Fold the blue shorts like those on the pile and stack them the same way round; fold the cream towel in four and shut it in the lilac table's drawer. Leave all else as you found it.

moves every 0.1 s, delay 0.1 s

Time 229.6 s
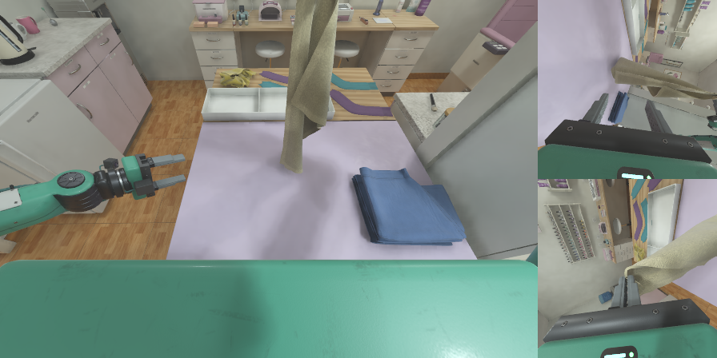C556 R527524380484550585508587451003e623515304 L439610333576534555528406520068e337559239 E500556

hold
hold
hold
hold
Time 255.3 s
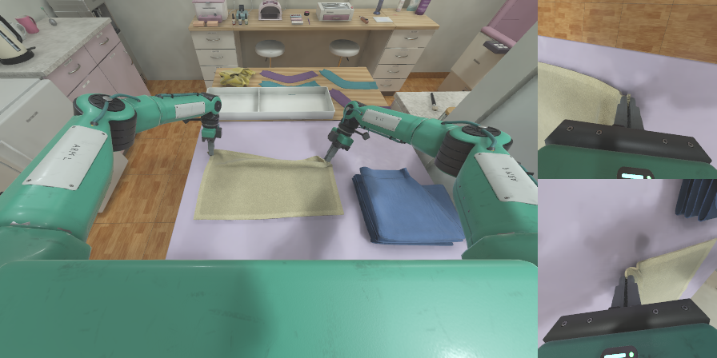C556 R563665383465587465513468406003e610582320 L435665392487593466495534594003e412573332 E500556

R498499500
hold
R499499499
hold
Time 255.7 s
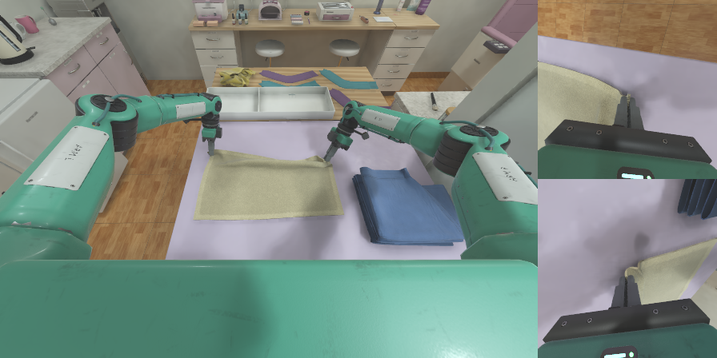C556 R562665383465587465513468406003e610583320 L436665392487593466495534594003e412573332 E500556

hold
R500499505 L499499502
R501499511 L498499505
R501499514 L498499506
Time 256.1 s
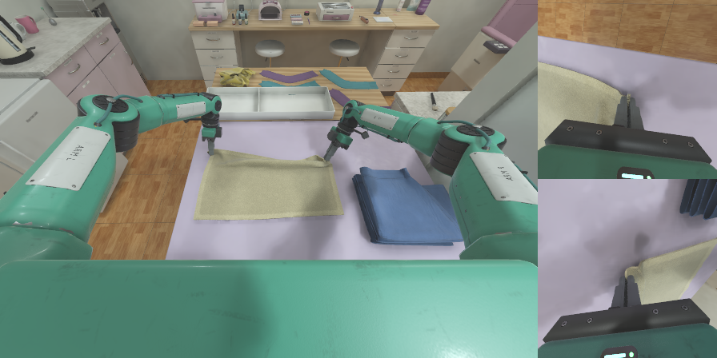C556 R563665386465587465513468406003e607583321 L435665394488593466495534594003e414574332 E500556

R502499513 L498499506
R502499513 L498499506
R502499513 L498500506
R501499514 L498500506
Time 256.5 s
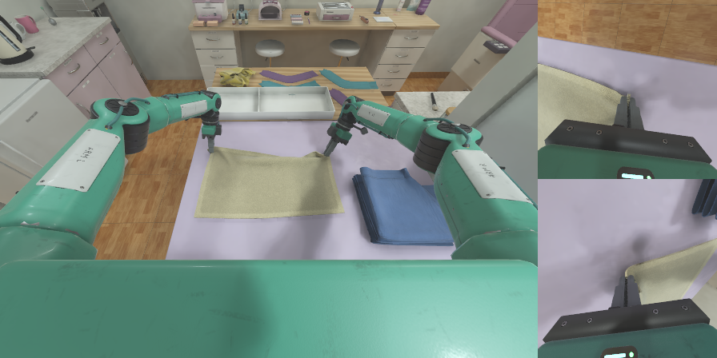C556 R564665393464587465513468406003e598585325 L435665397488593466495534594003e419576333 E500556

R501499513 L498499505
R501499507 L499499502
hold
hold
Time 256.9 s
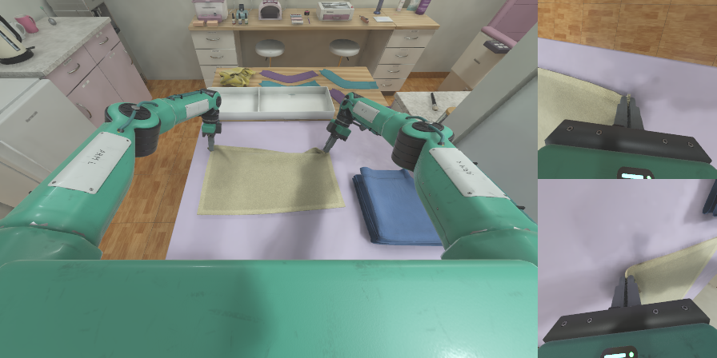C556 R564666397465587465513468406003e589586327 L434665399488593466495534594003e422578333 E500556

hold
hold
hold
R499498496
R499497494 L500498497
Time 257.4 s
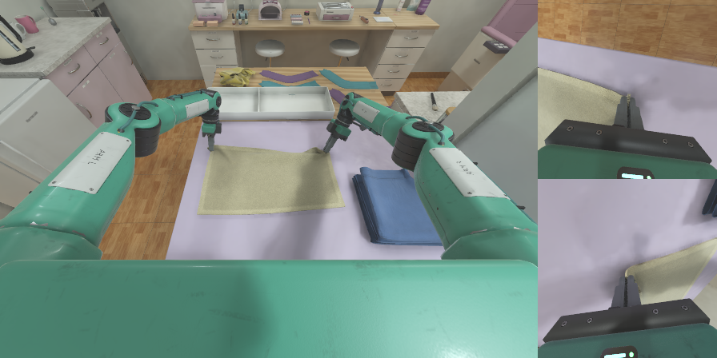C556 R564666397465587465513468406003e590586327 L434665399487593466495534594003e422578333 E500556

hold
hold
L499498497
hold
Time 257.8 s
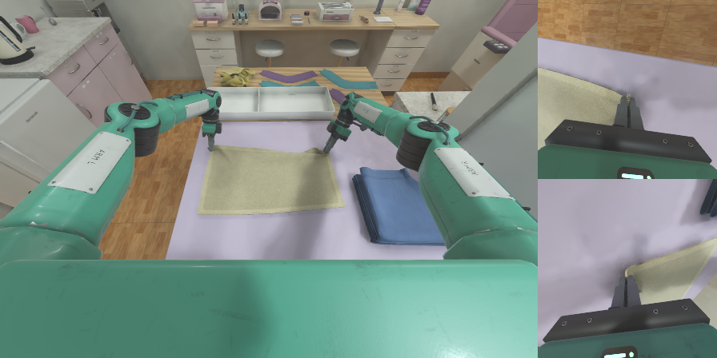C556 R564665396465587465513468406003e592586327 L434665399487593466495534594003e422578333 E500556

hold
hold
hold
R500498497500500500527
R500497497500500500533
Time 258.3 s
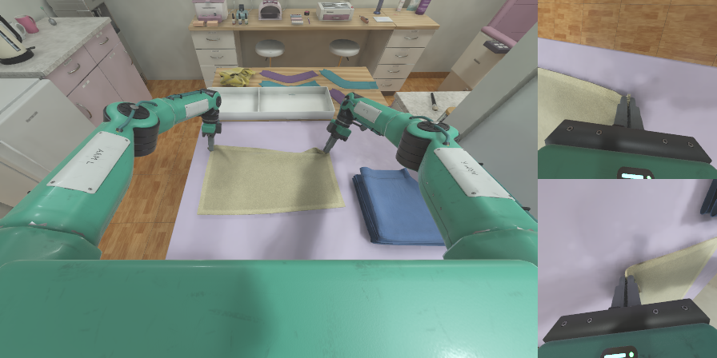C556 R564665396465587465513468406007e592586327 L434665399487593466495534594003e422578333 E500556

R501493498501501500500
R503489498503501499512
R505483499506502497500
R504478499509503496500e530478493
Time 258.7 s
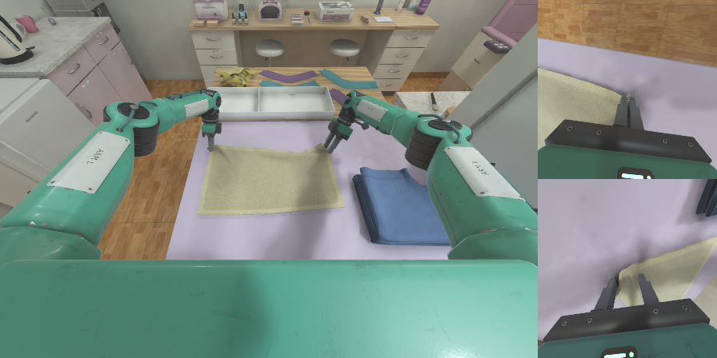C556 R565661396466589470511472405040e600582325 L434665399487593466495534594003e422578333 E500556

R500475500510504496500
R496477500509503496500
R495486499
hold
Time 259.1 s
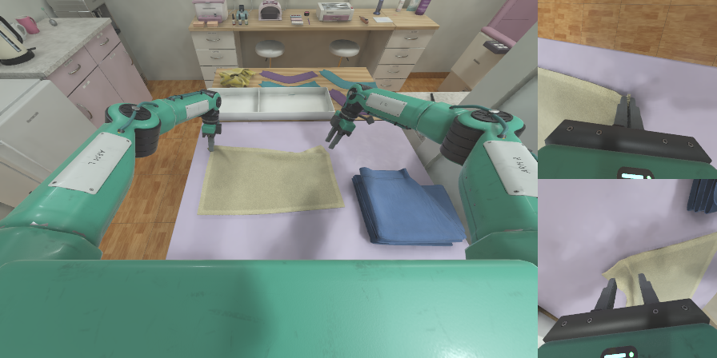C556 R565653397470594482506483402040e610574322 L434666399487593466495534594003e422578333 E500556

R500499499500500500500
R500499499
hold
hold
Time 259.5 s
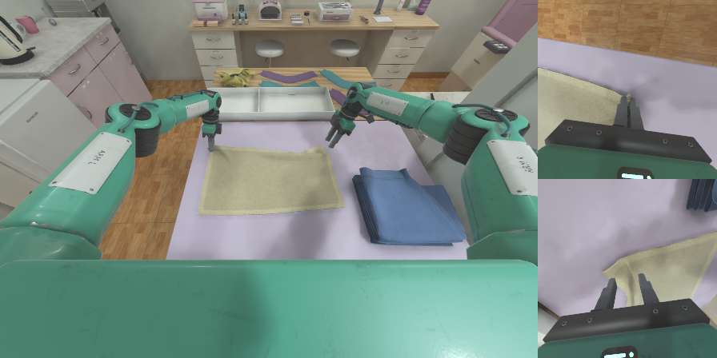C556 R565653396470594482506483402040e610574322 L434666399487593466495534594003e422578333 E500556

R487502498504501496486
R475505498507502492473
R471506498508501491500
R471505498508501491487
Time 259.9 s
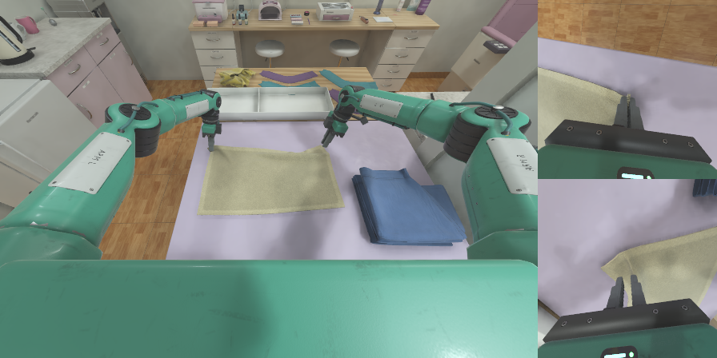C556 R557655396478597490503490401013e609572323 L434666399487593466495534594003e422578333 E500556

R471506498507502491500
R472506498507502491500
R475510498505501491500
R478514498502500492500
